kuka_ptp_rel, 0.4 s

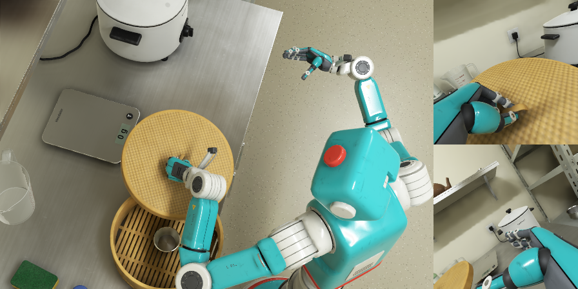R joints 38 22 2 80 -83 64 -152, 433 -115 241, -4 100 2, 100 4 3, 63, tips 10 -8 81, 14 69 82, 3 70 83, -8 70 80, -19 69 68. L joints 13 59 -3 131 32 -81 93, 358 238 177, 44 -35 -82, -68 -73 -5, 0, tips 9 -26 82, 12 -36 83, 4 -29 44, -6 -27 39, -14 -27 35. Torso joints 466. Camera -238 593 1724, 35 -26 -90, -48 -88 7

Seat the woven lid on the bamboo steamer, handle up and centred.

R: PTP_REL {A1 0.10, A2 -0.12, A3 -0.05, A4 -0.45, A5 0.03, A6 0.03, A7 -0.34}
L: PTP_REL {A1 -34.98, A2 -11.87, A3 43.77, A4 7.81, A5 12.75, A6 3.74, A7 -19.75}
L: GRIP(0.1)
L: SET_thumb({thumb_x 1.0, thumb_y -1.1, thumb_z 0.0})
